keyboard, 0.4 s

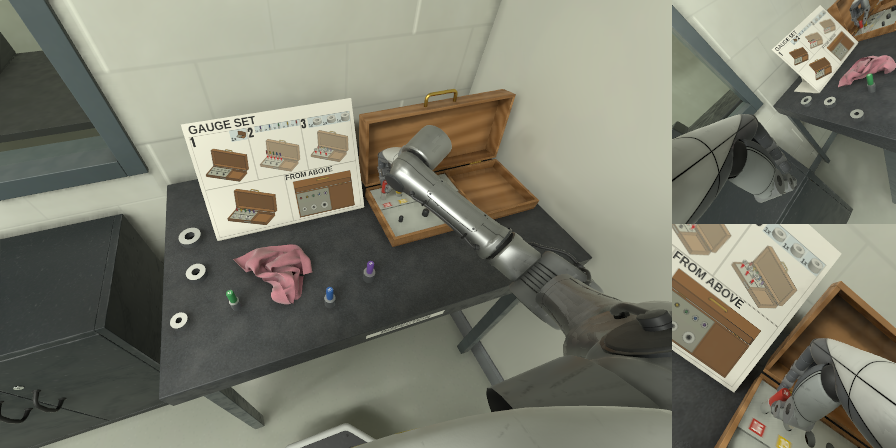R 139 589 633, 0 100 5, -31 -5 95, 3, tips 16 36 134, 18 63 135, 7 49 67, -11 47 60. L -568 481 155, 1 100 3, -12 4 -99, 0, tips 17 -39 135, 17 -61 136, 7 -47 80, -11 -44 71. Base. Head -18 50. Camera 670, 0 77 64, 100 0 0

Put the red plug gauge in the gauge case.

R> f15 x3
